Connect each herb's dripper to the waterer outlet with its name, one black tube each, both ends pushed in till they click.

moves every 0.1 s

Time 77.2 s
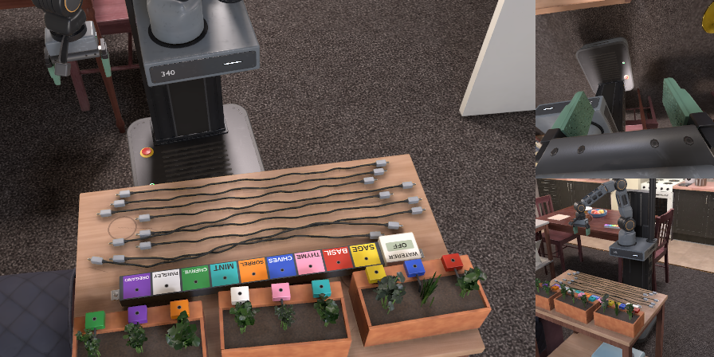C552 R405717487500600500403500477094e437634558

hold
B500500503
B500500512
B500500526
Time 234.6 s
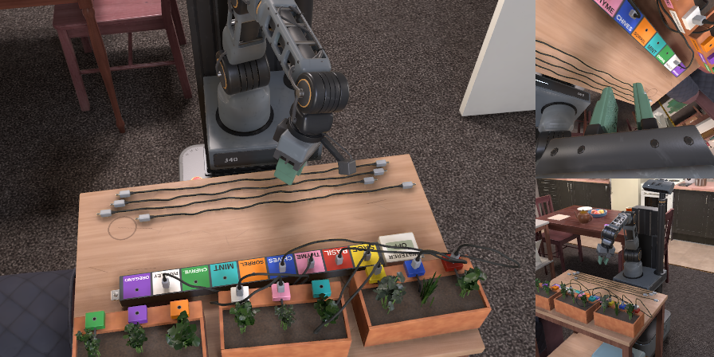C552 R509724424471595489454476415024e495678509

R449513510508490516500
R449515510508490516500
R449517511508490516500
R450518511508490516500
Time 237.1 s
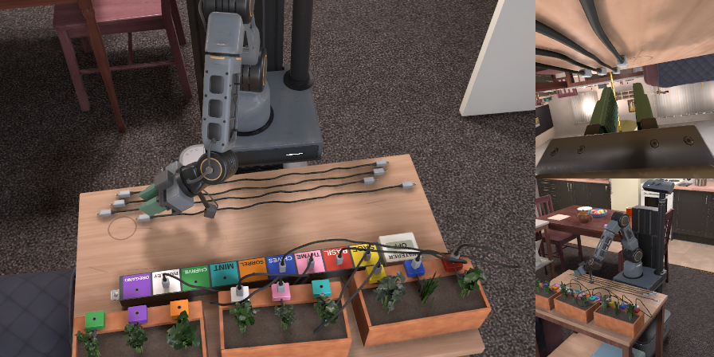C552 R435769439417554489513500401024e483680503

R497513497501497500500
R498513498501497500500
R499513499
R499511499
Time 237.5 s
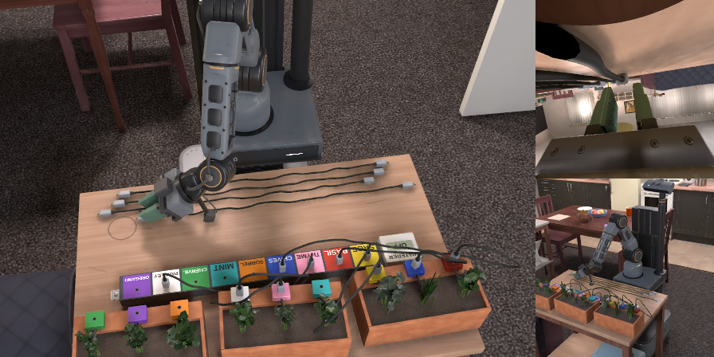C552 R434774438417555487516501401024e482681499

R499508499
R499507500
R500507500
R500505500
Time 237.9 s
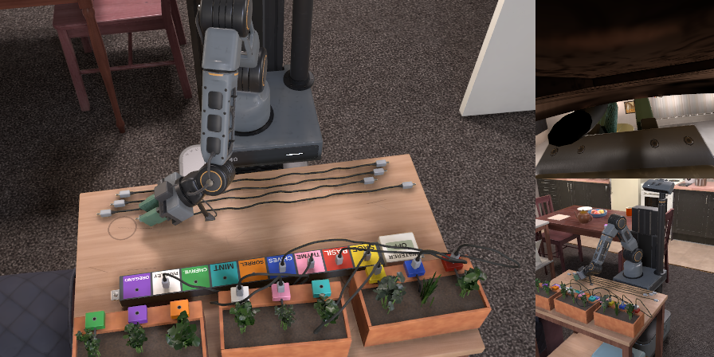C552 R434777438417554487516501401024e482683496

R500503500500499500500
R500503500500499500476
hold
hold
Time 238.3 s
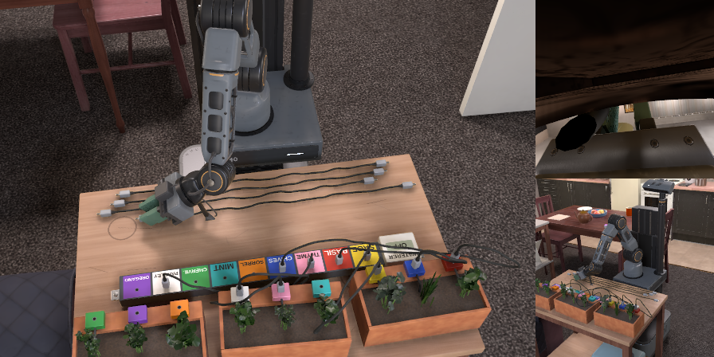C552 R434777438417554486517500401017e482683496

hold
hold
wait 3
R502496500
R505488501500501499500
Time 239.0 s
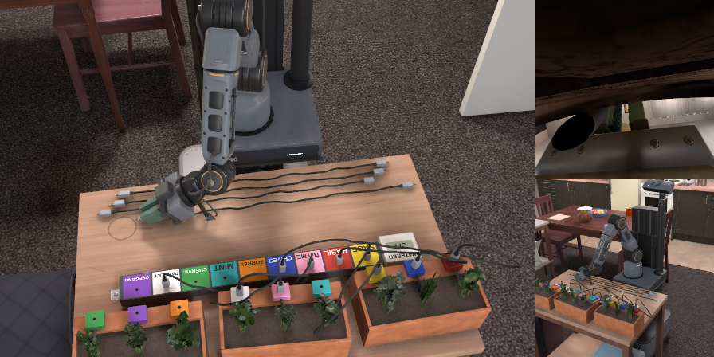C552 R434777438417554486517500401012e482683497

R509477501498502497500
R511470500496504495500
R512469499494508492500
R512470498492511489500
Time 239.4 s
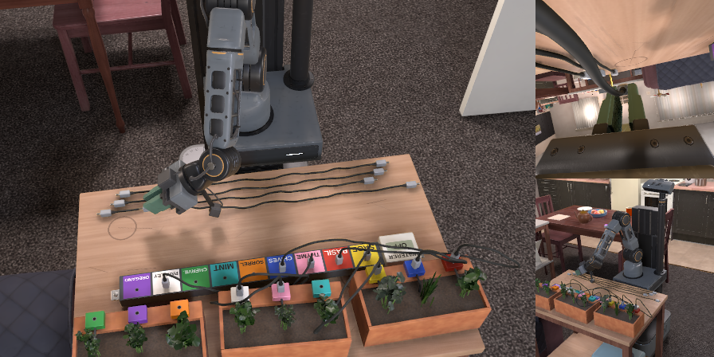C552 R438766438420559488511494401012e484679506

R512472497491512487500
R511474497490512487500
R512476496490512488500
R513477494490512488500
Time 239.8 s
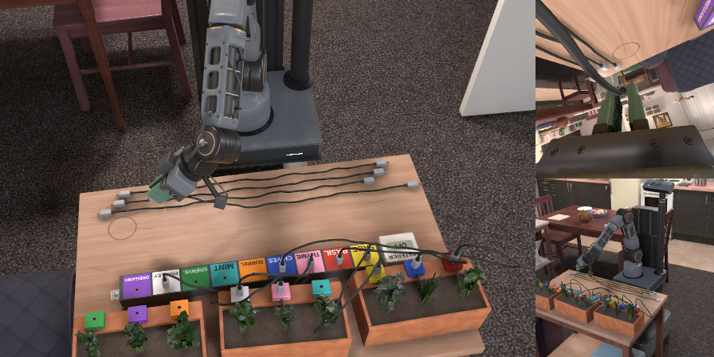C552 R443756437429570492494482402012e485676514

R514478493490512487500
R514479491490512487500
R515481490491512487500
R517484488491512487500
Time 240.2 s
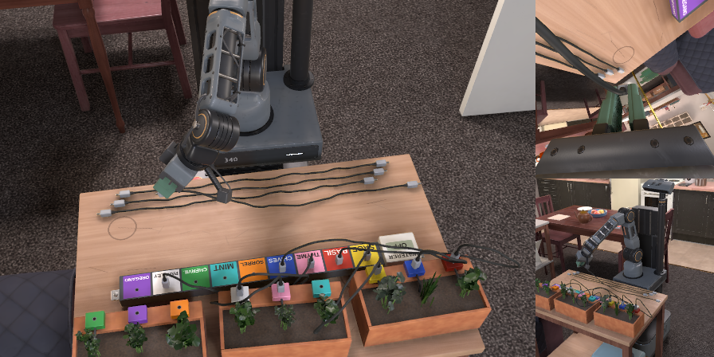C552 R448747433441580492472471408012e485676516

R517485487490512487500
R518486486490513488500
R518488486490513488500
R518489486490512487500
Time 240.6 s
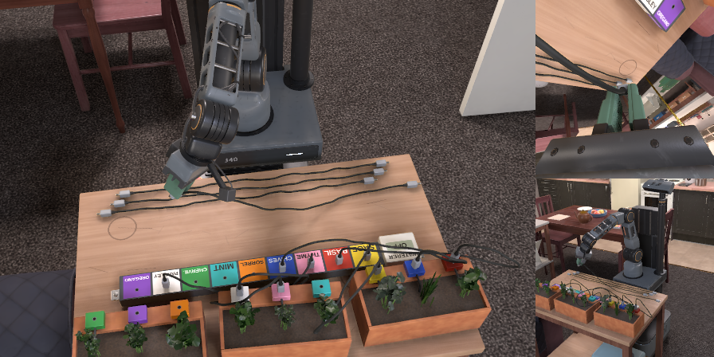C552 R457740427456589489448465422012e485676515

R518489486490511487500
R519490486490512487500
R520492486490512487500
R520493486490512488500
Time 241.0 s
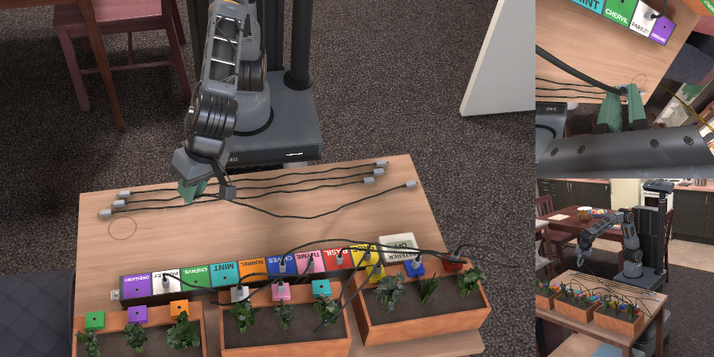C552 R465736421471594482429466438012e486676514

R520494485490512488500
R520496485490512487500
R518501484490512487500
R517506484490512487500
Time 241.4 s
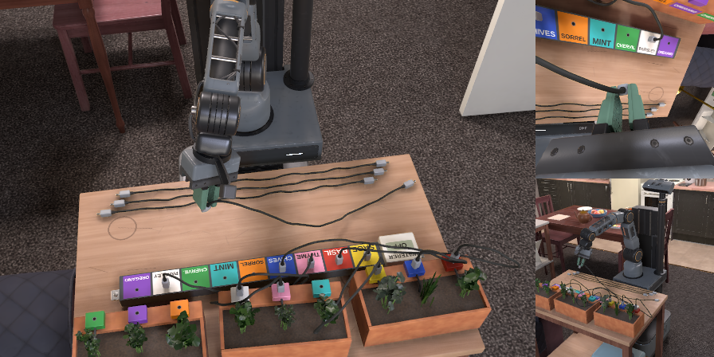C552 R473735415484595472415472456012e486676513

R515512484490512487500
R512517486490512487500
R508521487490512488500
R506522487489512488500
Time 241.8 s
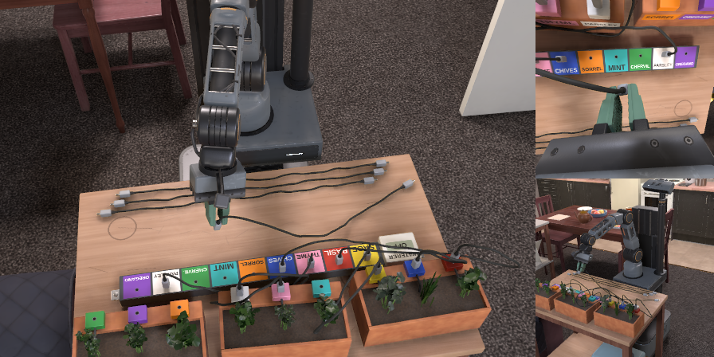C552 R478740409494592462405482473012e486677511

R505524487489512487500
R504526488490511487500
R503529488493509490500
R502529489495506494500
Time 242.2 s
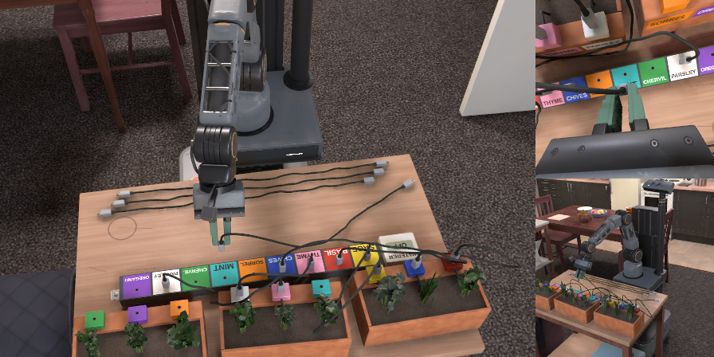C552 R480752403502586449400498492012e485678508

R502525490497503497500
R501518493
hold
R500503499
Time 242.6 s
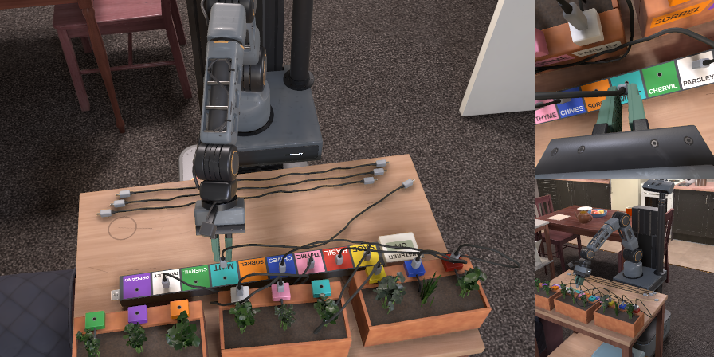C552 R480760400503585447400501495012e485680503

R500500500
hold
hold
hold
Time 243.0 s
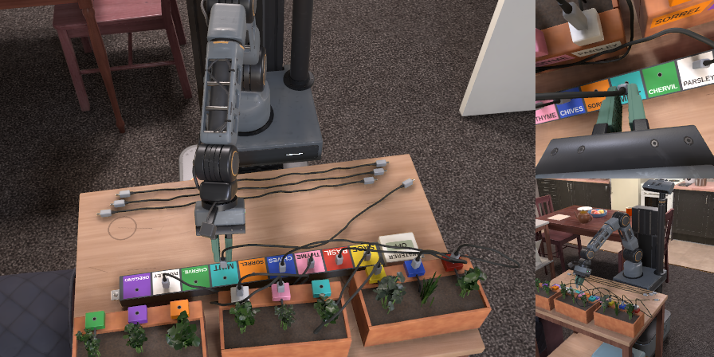C552 R480760400503584447400501495012e485680503

hold
R500505499
R500511498
R500514497500499500500
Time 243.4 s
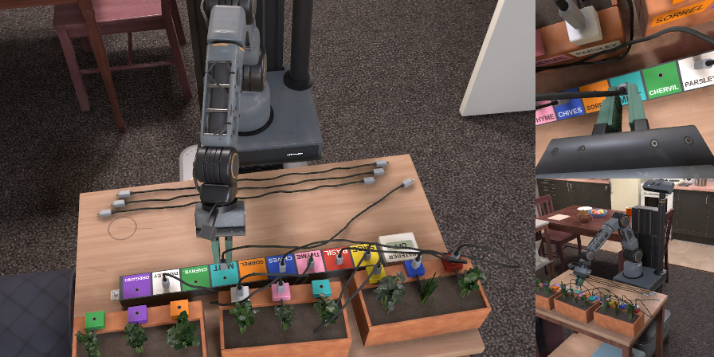C552 R480762400503585447400501495012e484680502

R500512498
R500510499
R500508500
R500506500
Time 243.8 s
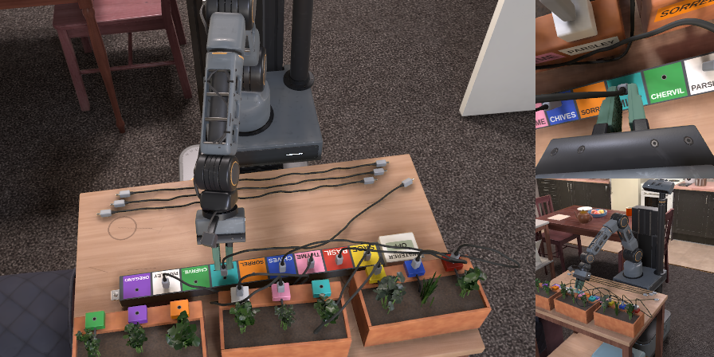C552 R480767399504584447400501494012e484681499

R500506500
R500506500
R500506500
R500505500501500500500
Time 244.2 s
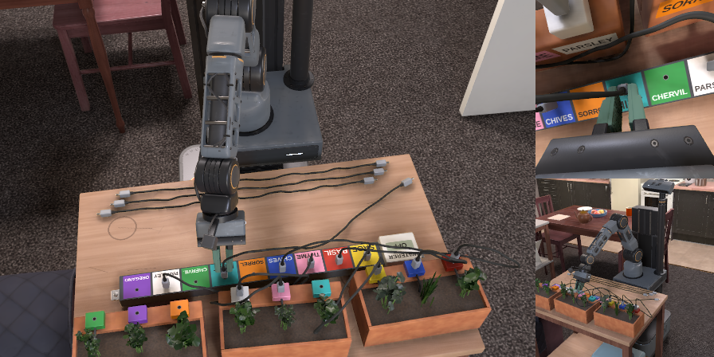C552 R480769399504584446400501494012e484682498

R500506500
R500508501502500500500
R500508501
R500509501503500500500
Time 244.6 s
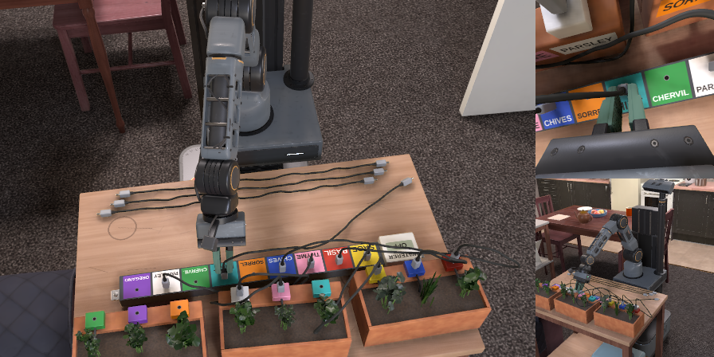C552 R480769399504584446400501494012e484682498

R500509501
R500509501
R500508502
hold
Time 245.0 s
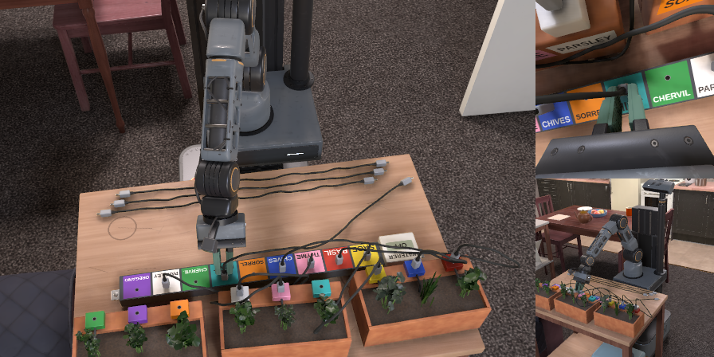C552 R480770399504584447400501494012e484682497

hold
R500504501502500500500
R500501500501500500500
R500500500
